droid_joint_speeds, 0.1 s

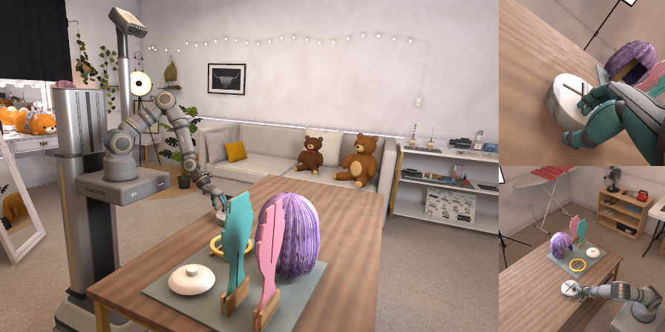R joints -65 46 -43 126 13 -20 48, 492 119 36, 23 11 -97, 93 -30 19, 42, tips 13 11 104, 18 68 105, 3 63 104. Torso joints 482. Base. Camera 1073 -872 522, -41 88 -25, 90 43 5

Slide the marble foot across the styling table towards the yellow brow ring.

[-0.02, -0.03, -0.02, 0.02, 0.00, 0.01, -0.01, 0.49, 0.000, 0.000, 0.000, 0.000, 0.000, 0.000, 0.000, 0.012, 0.001, 0.034, 0.000, 0.000, 0.00]
